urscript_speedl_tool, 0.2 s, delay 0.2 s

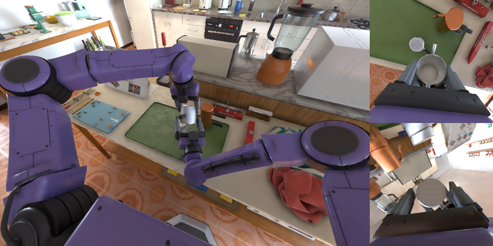R 13 421 380, -12 -13 98, -97 -20 -14, 86. L 16 381 411, 15 98 9, 96 -13 -26, 65. Base. Camera 632, 0 75 66, 100 0 0

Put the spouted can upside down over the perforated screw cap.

speedl(in_tool([0.000, 0.000, 0.000, 0.00, 0.00, 0.00]), a=5) # right
rq_move(21) # right
speedl(in_tool([0.000, 0.000, 0.000, 0.00, 0.00, 0.00]), a=5) # left
rq_move(105) # left
set_base([0.000, 0.000, 0.00])
